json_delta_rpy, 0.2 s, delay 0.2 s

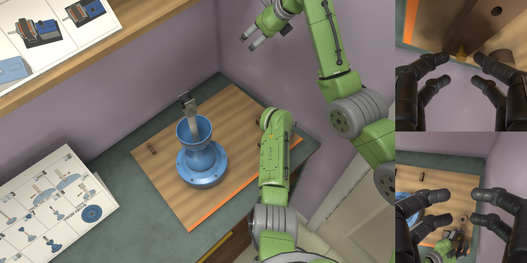R 612 -293 1241, 57 8 -82, 14 -99 0, 23, tips 18 -19 131, 18 19 131, -18 19 130, -18 -19 130. L 469 -306 914, 26 -50 -83, 88 47 0, 30, tips 19 23 147, 18 -23 147, -18 -23 147, -18 23 147. Base. Camera 130 231 1786, 50 -28 -82, -63 -77 -12

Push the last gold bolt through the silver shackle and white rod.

{"left": {"grip": 0.16, "thumb": {"thumb_x": 0.0, "thumb_y": -2.0, "thumb_z": 0.0}, "index": {"index_x": 0.0, "index_y": 2.0, "index_z": 0.0}, "middle": {"middle_x": 0.0, "middle_y": 2.0, "middle_z": 0.0}, "ring": {"ring_x": 0.0, "ring_y": -3.4, "ring_z": 0.0}}}
